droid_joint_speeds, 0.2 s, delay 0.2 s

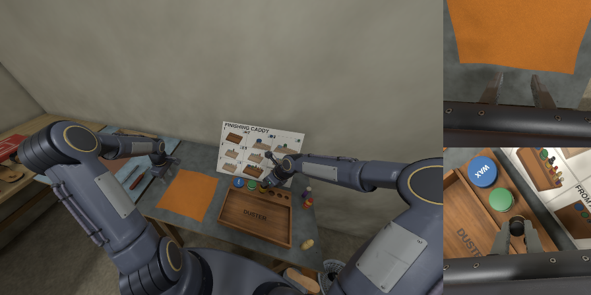R joints -1 36 14 104 -26 33 -26, 494 -73 108, 19 28 -94, 84 -55 0, 21. L joints 39 25 14 103 -32 49 -96, 405 414 82, 0 0 -100, -100 1 0, 43. Torso joints 502. Base. Camera 52 23 723, 70 20 -69, 27 -96 0

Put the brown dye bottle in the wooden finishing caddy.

[0.00, 0.01, 0.00, -0.01, 0.00, 0.00, 0.00, 0.68, 0.00, 0.00, 0.00, 0.00, 0.00, 0.00, 0.00, 0.61, 0.000, 0.000, 0.000, 0.00]
